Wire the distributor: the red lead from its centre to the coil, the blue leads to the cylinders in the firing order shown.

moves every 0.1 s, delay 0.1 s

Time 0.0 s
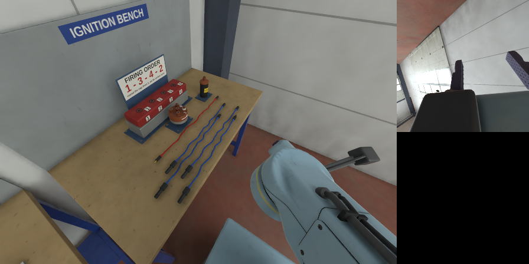C550 R566586290568562539455493589072e537525194

hold
B500500503
B502500512
B504500524
B506500535
B507500545
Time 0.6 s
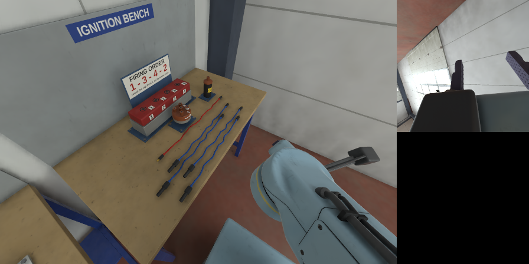C550 R566586290568562539455493589072e537525194

B508500554
B510499564
B511498570
B512498574
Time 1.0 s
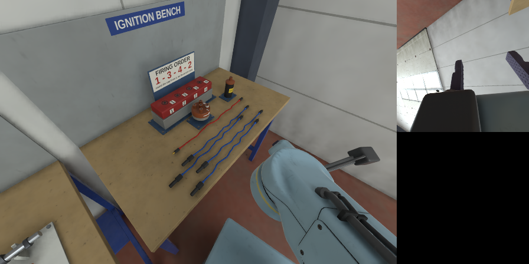C550 R566586290568562539455493589072e537525194

B512497576
B512496579
B510497577
B504498574
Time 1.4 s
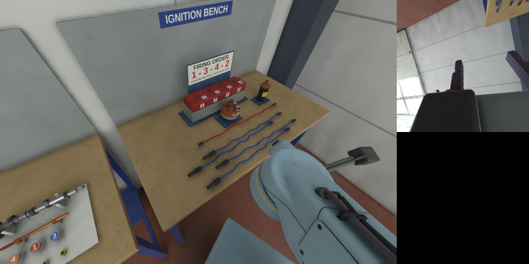C550 R566586290568562539455493589072e536525194

B500500569
B499501563
B499500556
B500500546
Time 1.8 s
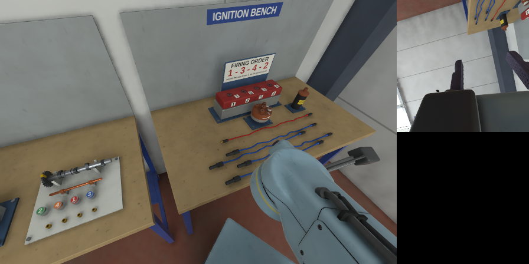C550 R566586290568562539455493589072e537525194

B501500536
B500500525
B500500514
hold
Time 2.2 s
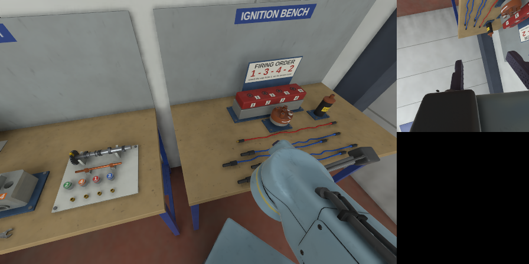C550 R566586290568562539455493589072e536525194

hold
hold
hold
hold
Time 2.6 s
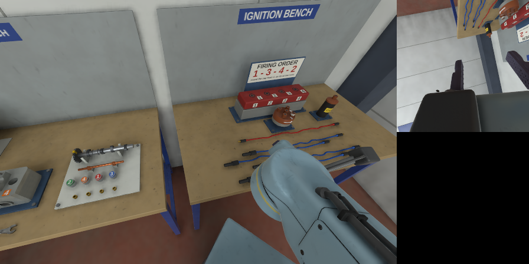C550 R566586290568562539455493589072e537525194

R500502500
R500509500e500509500
R500516500e500518499
R500518500e500521499
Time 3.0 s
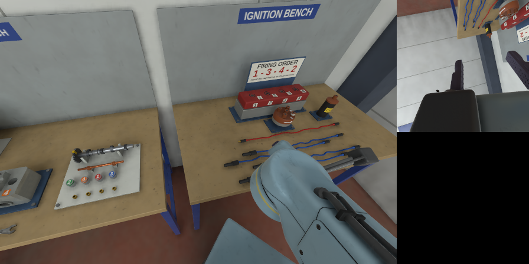C550 R566587290568562539455493589072e537525194

R500514500e500516500
R500508500e500508500
hold
hold
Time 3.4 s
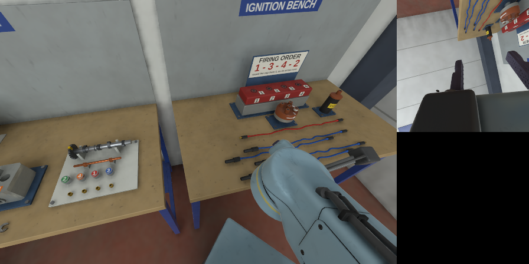C550 R566586290568562539455493589072e537525194

R500507505499500504464
R501515512498500509500
R502526522497501515500
R501534529496501520500
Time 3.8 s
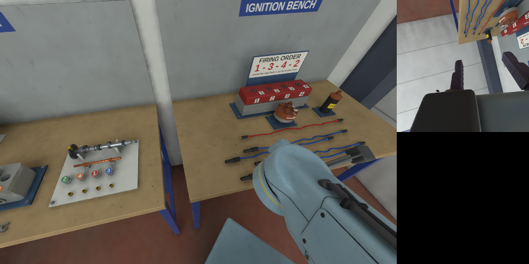C550 R566589292564567538456491589060e539523198

R501539534494501523500
R501540535494501525500
R501540534493502525500
R500540534493502524500
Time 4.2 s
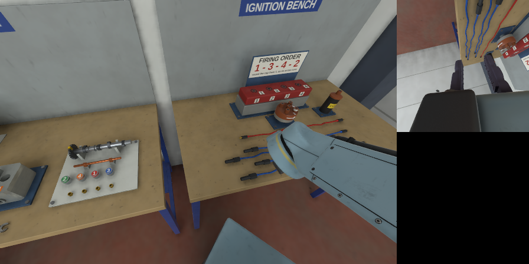C550 R567605306539587531462485591036e549517221

R500540534493502524500
R500539534492503524500
R501538535492503522500
R501538535493502519500
